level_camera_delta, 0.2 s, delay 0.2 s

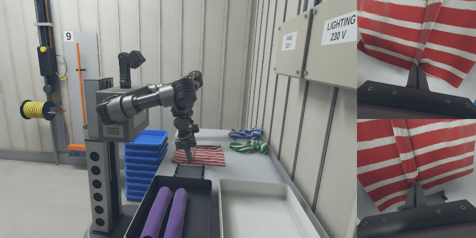R 71 535 1180, 25 97 -3, 96 -26 -14, 3. L 109 536 1430, 25 97 -4, -96 26 14, 2. Base. Camera 558, 0 25 97, 100 -1 0

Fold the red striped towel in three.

R502501501500500500502 L501500502500500500498
